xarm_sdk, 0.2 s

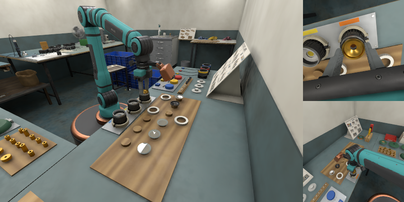R 443 -305 70, 0 0 -100, 33 94 0, 46. Camera 586 -986 391, -13 86 -49, 99 14 -2
arm.set_servo_cartesian([443.3, -304.6, 70.3, 179.8, 0.0, 160.7])
arm.set_gripper_position(358)

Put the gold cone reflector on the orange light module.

arm.set_servo_cartesian([442.7, -304.4, 67.8, 179.8, 0.1, 160.7])
arm.set_gripper_position(299)
